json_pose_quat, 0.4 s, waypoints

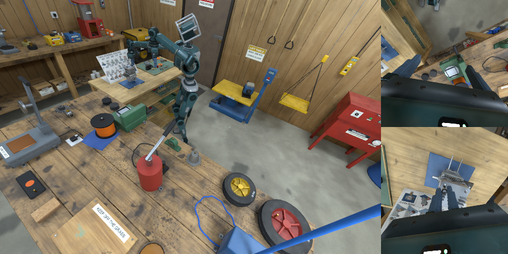R 581 -199 1095, 0 0 -100, 33 94 0, 14. L 390 357 1351, 0 0 -100, 0 100 0, 110. Base. Camera 491 1623 1887, -26 -67 -69, -96 25 12
{"right": {"position": [0.581, -0.199, 1.095], "rotation": [0.000, -0.168, -0.986, -0.002], "gripper": 0.014}, "left": {"position": [0.390, 0.357, 1.351], "rotation": [0.002, -0.001, 1.000, -0.001], "gripper": 0.110}, "base": [0.000, 0.000, 0.000]}

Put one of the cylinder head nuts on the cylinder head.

{"right": {"position": [0.577, -0.196, 1.088], "gripper": 0.000}}
